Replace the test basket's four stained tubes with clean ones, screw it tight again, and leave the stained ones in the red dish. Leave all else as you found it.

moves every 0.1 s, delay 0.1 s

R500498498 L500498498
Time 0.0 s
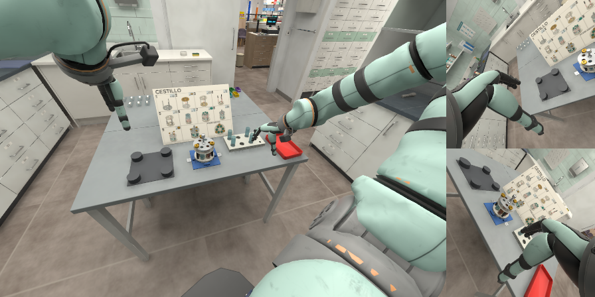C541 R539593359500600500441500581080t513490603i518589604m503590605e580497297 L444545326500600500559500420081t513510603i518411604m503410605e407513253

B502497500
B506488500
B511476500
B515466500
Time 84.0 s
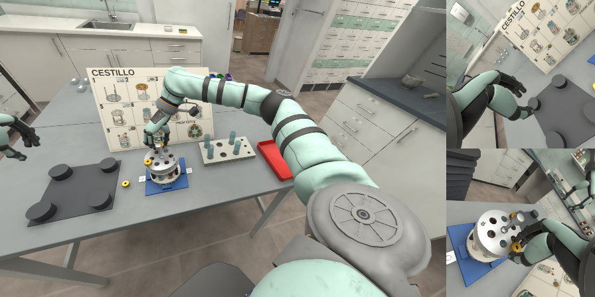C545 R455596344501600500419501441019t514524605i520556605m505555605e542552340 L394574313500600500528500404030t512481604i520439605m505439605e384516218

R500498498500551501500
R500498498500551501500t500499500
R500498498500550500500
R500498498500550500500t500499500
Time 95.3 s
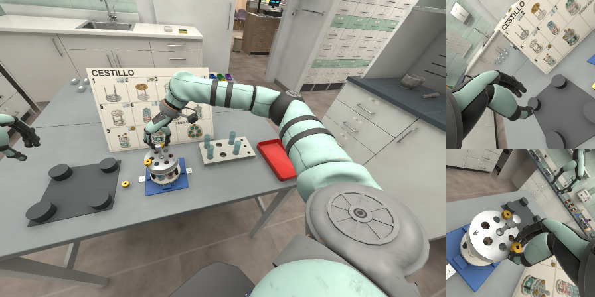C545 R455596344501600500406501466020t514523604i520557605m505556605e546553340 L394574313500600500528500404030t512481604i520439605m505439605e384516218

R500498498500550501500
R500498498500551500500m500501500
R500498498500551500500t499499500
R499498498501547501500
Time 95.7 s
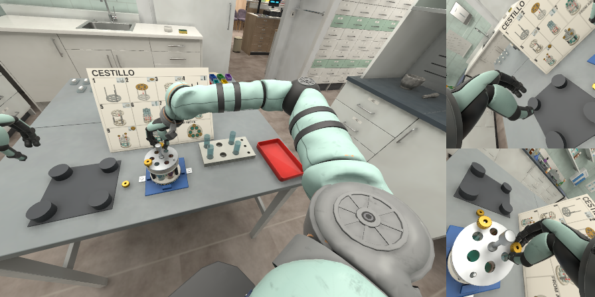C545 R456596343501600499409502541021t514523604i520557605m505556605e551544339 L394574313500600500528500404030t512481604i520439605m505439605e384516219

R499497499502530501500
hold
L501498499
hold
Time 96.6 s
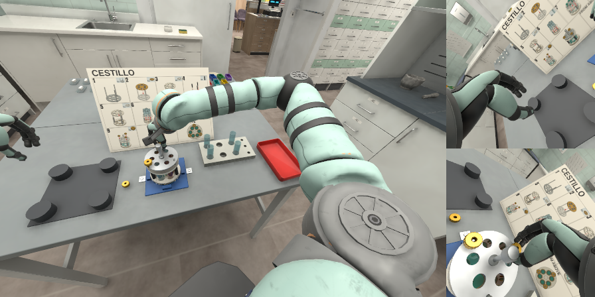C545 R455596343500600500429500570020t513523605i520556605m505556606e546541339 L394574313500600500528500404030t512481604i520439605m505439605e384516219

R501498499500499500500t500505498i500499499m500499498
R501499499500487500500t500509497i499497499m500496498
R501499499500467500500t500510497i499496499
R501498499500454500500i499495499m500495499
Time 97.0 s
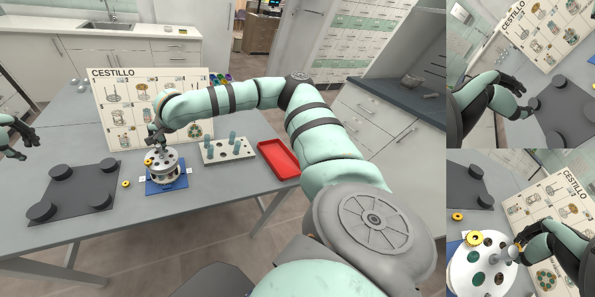C545 R455596343500600500423500564016t513525604i520554605m505554605e547541339 L394574313500600500528500404030t512481604i520439605m505439605e385516219

R501498500500450500500
R500499500500450500500m500494498
R500499500500449501500
R500499500499449501500
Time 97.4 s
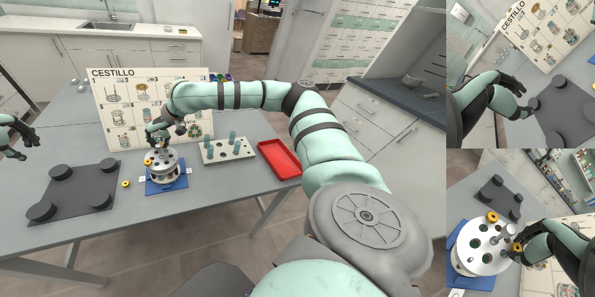C545 R455596344501600500400501498015t513526604i520554605m506554605e551546339 L394574313500600500528500404030t512481604i520439605m505439605e384516219

R500499499499449500500
R500499499499449500500
R500498499500449500500
R500498499500460500500
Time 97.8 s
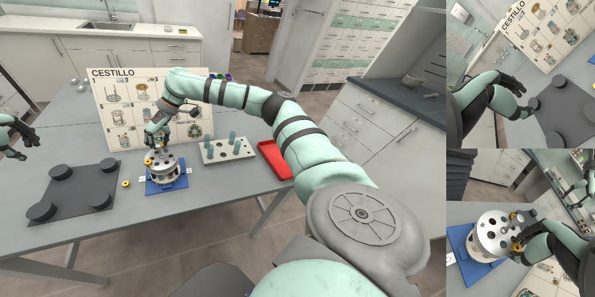C545 R455596344500600500430500428015t514526604i520554605m506554605e539554340 L394574313500600500528500404030t512481604i520439605m505439605e384516219

R500498498500480500500
hold
hold
hold
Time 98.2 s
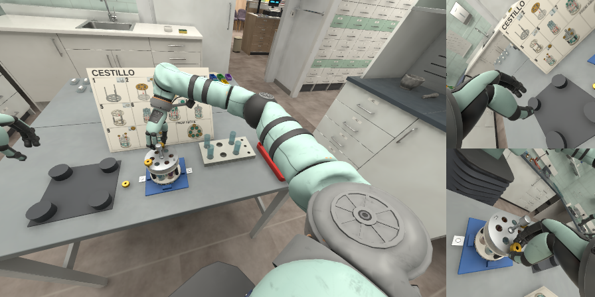C545 R455596344499600499461499408015t514525604i520554605m506553605e529554338 L394574313500600500528500404030t512481604i520439605m505439605e385516218

R501499499501501499500t500505499i500498499m500498499
R501499499500506499500t500501500i500500501m500499500
R501498499500523500500t500499500i500501500m500501500
R501499499500541500500t500498500i500502500m500502500e536497505
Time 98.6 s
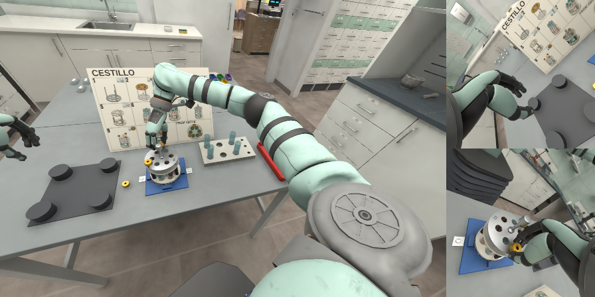C545 R455596344500600500457500410016t514525604i520554606m506554605e530554339 L394574313500600500528500404030t512481604i520439605m505439605e385516219

R502499499500549500500
R502498499500550501500
R501498498500550501500
R500498498500551501500
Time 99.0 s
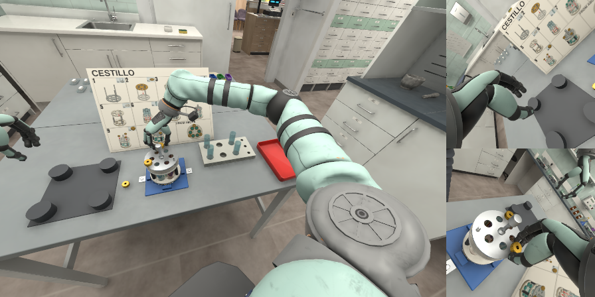C545 R455596344501600500410501457020t514523604i520556606m506556605e546551340 L394574313500600500528500404030t512481604i520439605m505439605e384516218

R500498498500551501500
R500498498500550501500i500501500m500501500
R500498498501550501500
R500497498501547501500
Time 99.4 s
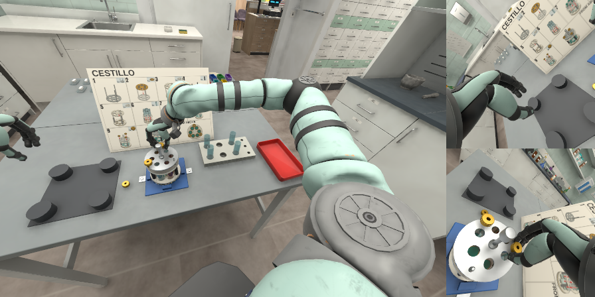C545 R455596344501600499405501532021t514523604i520556606m506556605e551542339 L394574313500600500528500404030t512481604i520439605m505439605e384516219

R499497499501530501500t499499500
R500498499501511500500
hold
hold
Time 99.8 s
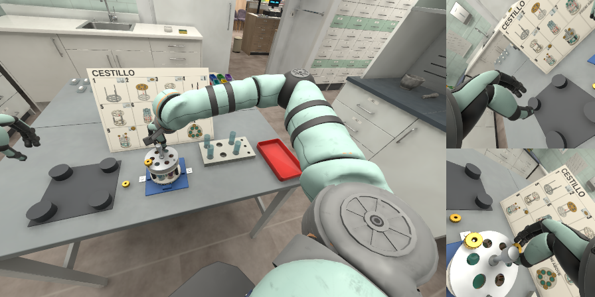C545 R455596343500600500429500570022t513522604i520557606m506557605e546539339 L394574313500600500528500404030t512481604i520439605m505439605e385516219

hold
hold
Rt500505500i500494500m500495500
hold
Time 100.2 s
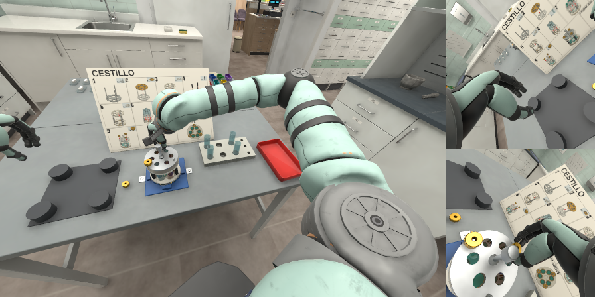C545 R455596343500600500429500570022t513522604i520557606m506557605e545539339 L394574313500600500528500404030t512481604i520439605m505439605e384516219

R500499499500499500500m500495500
R501499499500496500500t500503499i499498499m499499499
R501499499500478500500t501507497i499497498m499498498
R501499499500459500500t501510497i499495498m499496498
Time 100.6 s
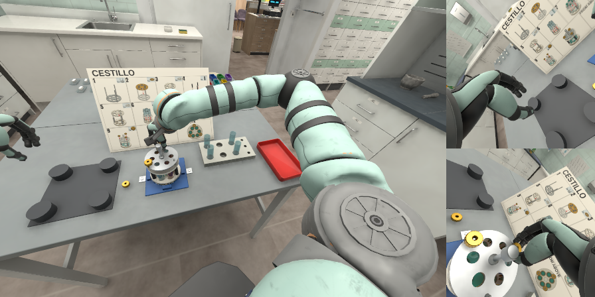C545 R455596343500600500424500565017t513525604i520554606m505554606e546539339 L394574313500600500528500404030t512481604i520439605m505439605e385516219

R502498500500451500500m500496498
R501498500500449500500
R500498500500449501500m500495498
R500498500499449501500t499508498
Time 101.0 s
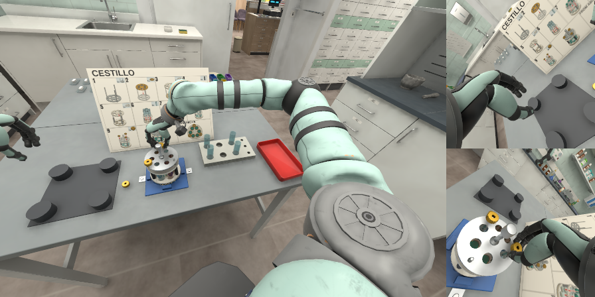C545 R456596344501600501400501497015t514526604i520554605m505554605e551544339 L394574313500600500528500404030t512481604i520439605m505439605e384516219

R500498500499449500500
R500498499499449500500
R500498499500449501500
R500498499500452501500
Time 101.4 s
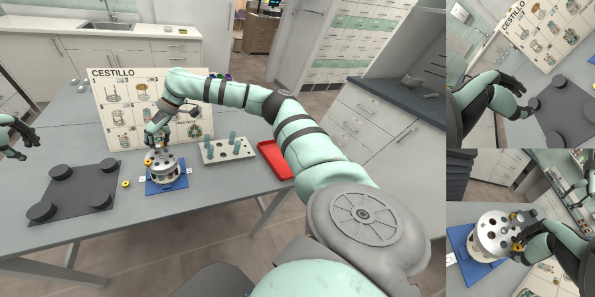C545 R456596344500600500430500428015t514526604i520554605m505554605e541552340 L394574313500600500528500404030t512481604i520439605m505439605e384516219

R500498499500470500500
hold
Rt498508498m501496499
R501498499500499500500
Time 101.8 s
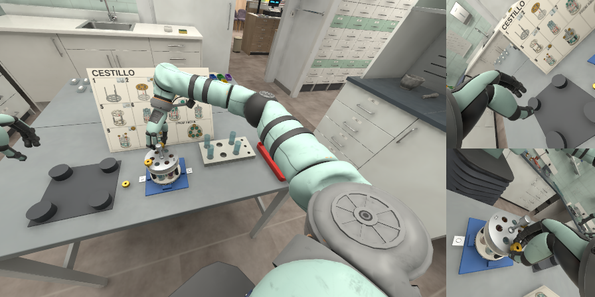C545 R455596344500600500460500408015t514526604i520554605m505553605e529554339 L394574313500600500528500404030t512481604i520439605m505439605e385516219

hold
hold
R500499498500501500500t499506498i499496499m500497499
R500499498500506500500t499502500i500499500m500499500
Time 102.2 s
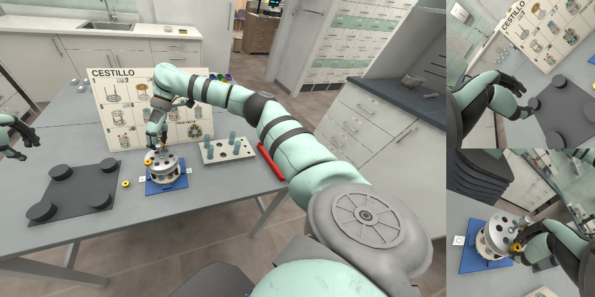C545 R455596344500600500460499408015t513526604i520553605m506554605e529554338 L394574313500600500528500404030t512481604i520439605m505439605e384516219

R501498499500523500500t500499500i500501500m500501500e519497504
R501498499501541499500i500502500m500502500
R501499499500549500500t501499500i500502500m500502500
R501498499500550501500i500502500m500502500
